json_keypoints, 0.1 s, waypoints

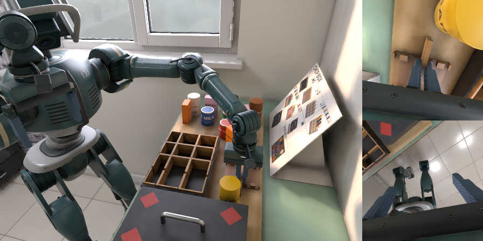R 314 -161 342, 0 0 -100, 0 -100 0, 110. L 612 207 47, 1 -1 -100, -93 -36 -1, 7. Base. Camera 832 -353 638, -53 66 -53, 80 60 -5
{"right": {"points": [313.6, -160.8, 462.0, 313.5, -95.8, 342.0, 313.5, -225.8, 342.0]}, "left": {"points": [610.4, 207.8, 167.1, 599.0, 202.3, 47.0, 624.2, 212.1, 47.2]}, "base": [0.0, 0.0, 0.000]}

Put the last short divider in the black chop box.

{"left": {"points": [610.1, 207.6, 171.1, 602.3, 203.5, 51.0, 620.8, 210.9, 51.2]}, "base": [-0.2, 0.0, 0.000]}
